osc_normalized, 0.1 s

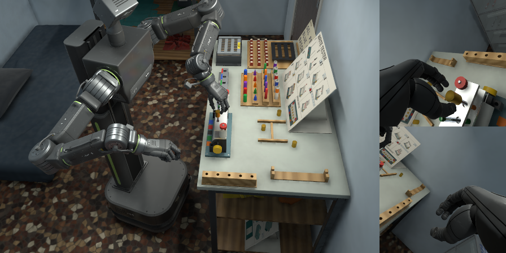R 440 -367 291, 31 14 -94, 85 40 34, 21, tips 13 22 105, 20 56 105, 6 57 105, -8 34 55, -18 32 50. L 489 -37 230, 2 0 -100, -97 25 -1, 29, tips 13 -19 105, 20 -60 106, 5 -60 105, -8 -34 54, -18 -33 50. Base. Camera 831 -978 1190, -31 62 -72, 92 38 -7

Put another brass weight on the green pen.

[0.000, 0.000, 0.000, 0.000, 0.000, 0.000, 0.47, 0.000, 0.000, 0.000, 0.000, 0.000, 0.000, 0.000, 0.000, 0.000, 0.000, 0.000, 0.000, 0.000, 0.000, 0.000, 0.027, 0.084, 0.005, 0.000, 0.000, 0.000, 0.30, 0.000, 0.000, 0.000, 0.000, 0.000, 0.000, 0.000, 0.000, 0.000, 0.000, 0.000, 0.000, 0.000, 0.000, 0.000, 0.000, 0.000, 0.000]
